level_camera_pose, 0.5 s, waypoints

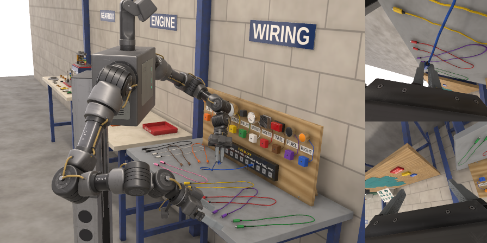R 116 632 1152, 82 57 11, -14 0 99, 110. L 194 711 1847, -7 77 -64, 98 16 9, 12. Base. Camera 865, 1 27 96, 100 -3 0
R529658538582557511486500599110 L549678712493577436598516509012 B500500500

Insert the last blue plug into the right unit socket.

L571671700528576441574523564000
